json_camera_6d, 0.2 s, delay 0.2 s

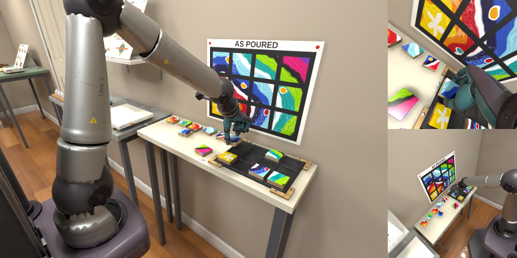R 144 33 762, 2 89 45, 67 -35 66, 29, tips 15 16 124, 15 76 125, 7 45 63, -10 42 56, -22 42 51. Base. Camera 437, -2 -89 -45
{"arm": {"position": [0.144, 0.033, 0.762], "rotation": [-0.746, -0.287, 0.601, 0.665, -0.346, 0.662], "gripper": 0.029, "thumb": [0.015, 0.016, 0.124], "index": [0.015, 0.076, 0.125], "middle": [0.007, 0.045, 0.063], "ring": [-0.010, 0.042, 0.056], "little": [-0.022, 0.042, 0.051]}, "base": [0.000, 0.000, 0.000]}

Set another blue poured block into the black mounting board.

{"arm": {"position": [0.180, 0.046, 0.734], "rotation": [-0.310, -0.418, 0.854, 0.950, -0.160, 0.267], "gripper": 0.014, "thumb": [0.016, 0.030, 0.122], "index": [0.016, 0.062, 0.123], "middle": [0.007, 0.045, 0.063], "ring": [-0.011, 0.042, 0.056], "little": [-0.021, 0.041, 0.052]}, "base": [0.000, 0.000, 0.000]}
